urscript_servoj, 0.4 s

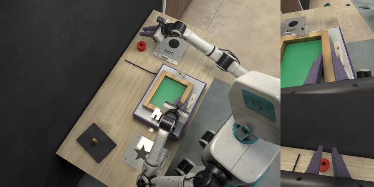R joints 66 17 -31 60 -145 62 5, 800 -202 181, 78 18 -60, 23 -97 0, 26. L joints 40 30 -45 129 -116 74 -4, 378 -46 114, 18 -74 -64, -97 -22 -1, 25. Torso joints 281. Base. Camera 173 429 1377, 29 -26 -92, -73 -68 -4
servoj([1.1561, 0.3017, -0.5496, 1.0478, -2.5284, 1.0895, 0.0920]) # right
rq_move(203) # right
servoj([0.6978, 0.5269, -0.7919, 2.2429, -2.0187, 1.2847, -0.0771]) # left
rq_move(204) # left
set_torso([0.281])
set_base([0.000, 0.000, 0.0000])

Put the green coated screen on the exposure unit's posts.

servoj([1.1556, 0.3022, -0.5495, 1.0490, -2.5285, 1.0898, 0.0925]) # right
servoj([0.6753, 0.5337, -0.8040, 2.2415, -2.0421, 1.2637, -0.0946]) # left
rq_move(255) # left
set_base([0.000, 0.000, -0.0001])
